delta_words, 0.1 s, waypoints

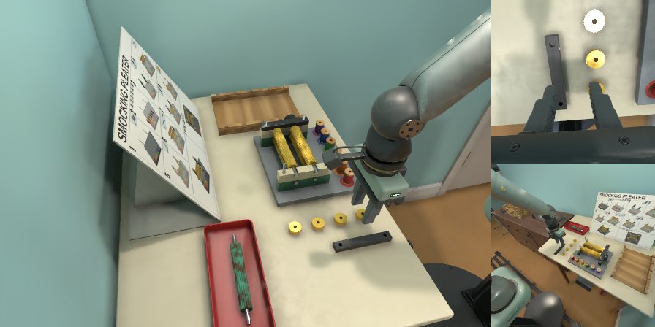R 217 527 404, 0 100 0, -22 0 98, 35. Camera 612, -1 71 71, 100 1 0

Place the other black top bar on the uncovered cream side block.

R right 12 down 18 near 23 tipaway 0
